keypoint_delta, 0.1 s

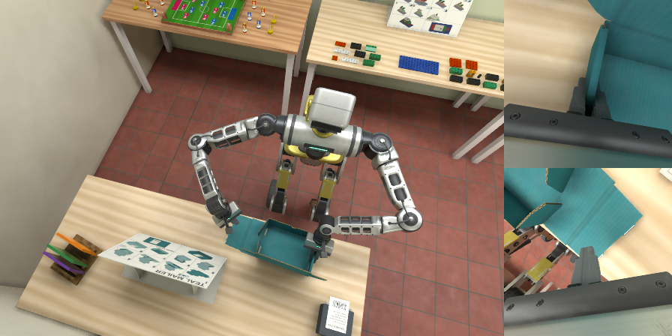R -101 1324 376, 31 95 -4, -81 24 -54, 0. L 225 1372 225, -17 86 -47, -94 0 34, 9. Base. Camera 2188, -2 90 43, 100 2 0

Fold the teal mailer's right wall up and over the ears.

R483510508517491489507497490 L500502499509501499492501505 B500500500
